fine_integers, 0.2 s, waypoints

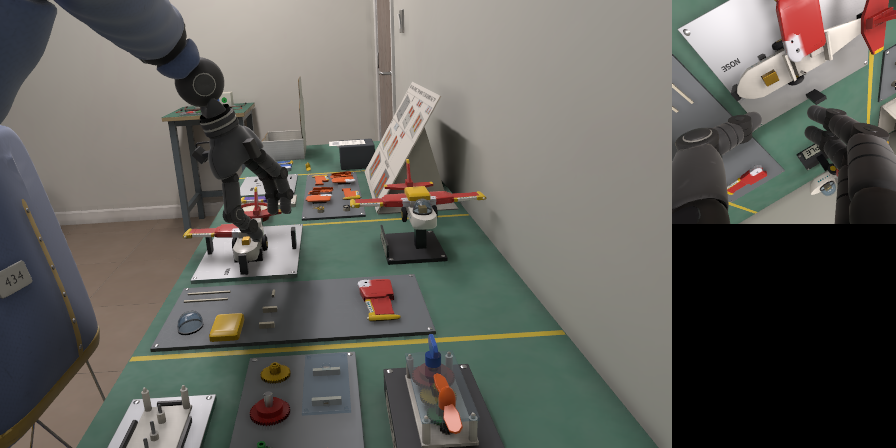R 541 112 94, 28 21 -94, 40 86 31, 59, tips 0 -41 177, 15 40 178, -15 40 178. Base. Camera 728 -858 398, -6 95 -32, 100 4 -6
54135,11231,9432,6648,28089,3994,5891,0,-4125,17669,1517,3996,17826,-1517,4035,17837,0,0,0

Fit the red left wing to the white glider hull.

62821,4552,9104,13012,25637,4535,6040,0,-4202,17622,1517,4108,17782,-1517,4131,17774,28,-32,-7
